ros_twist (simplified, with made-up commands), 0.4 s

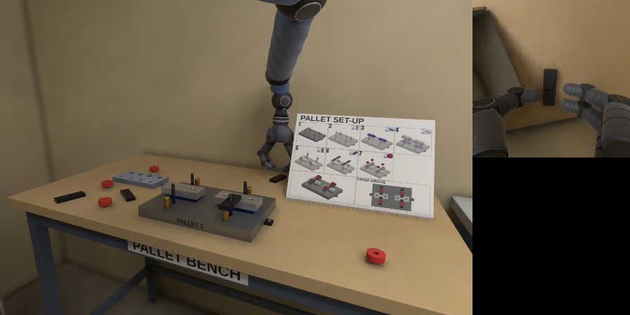R 896 -597 904, -1 1 -100, 56 83 0, 37, tips 0 -31 158, 15 29 160, -15 29 160. Base. Camera -187 -543 1239, 96 10 -26, 10 -99 1

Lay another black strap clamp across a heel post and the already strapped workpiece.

twist: {linear: {x: 0.004, y: -0.008, z: -0.025}, angular: {x: 0.00, y: 0.00, z: -0.04}}
gripper: {position: 0.037}
thumb: {thumb_x: 0.000, thumb_y: 0.000, thumb_z: 0.000}
index: {index_x: 0.000, index_y: 0.000, index_z: 0.000}
middle: {middle_x: 0.000, middle_y: 0.000, middle_z: 0.000}
cmd_vel: {linear: {x: 0.000, y: 0.000}, angular: {z: 0.000}}
